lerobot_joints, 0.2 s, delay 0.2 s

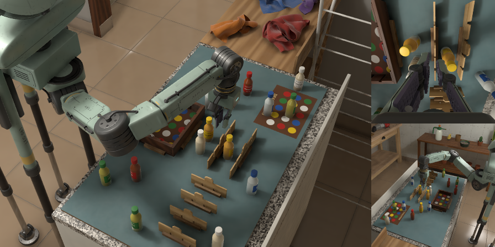R joints 31 109 -77 96 111 -100 -20, 693 168 145, -1 0 -100, 100 -3 -1, 12. Torso joints 613. Base. Camera 1096 -781 1273, -33 58 -74, 87 49 0
{"j1.pos": 31.3, "j2.pos": 109.1, "j3.pos": -77.4, "j4.pos": 95.5, "j5.pos": 110.9, "j6.pos": -100.3, "j7.pos": -20.2, "grip.pos": 10, "t1.pos": 613.0, "forward.pos": 0.0, "left.pos": 0.0, "turn_left.pos": 0.0}

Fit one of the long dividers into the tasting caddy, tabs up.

{"j1.pos": 30.6, "j2.pos": 108.5, "j3.pos": -77.9, "j4.pos": 95.4, "j5.pos": 109.6, "j6.pos": -99.7, "j7.pos": -21.0, "grip.pos": 10, "t1.pos": 613.0, "forward.pos": -0.1, "left.pos": 0.0, "turn_left.pos": 0.0}
